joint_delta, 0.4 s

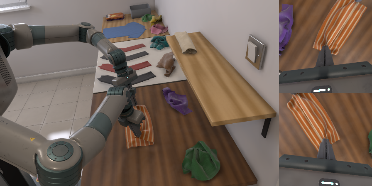R joints 71 31 -88 101 -113 71 22, 627 -75 816, 18 21 -96, 76 -65 0, 2. L joints 72 40 -89 103 -111 67 16, 628 150 816, 18 -21 -96, -76 -65 -1, 2. Torso joints 708. Base. Camera 643 -810 1528, 2 83 -56, 99 -10 -11

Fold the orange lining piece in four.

R472512488547459497541498 L471515490547456492540498 B500500500
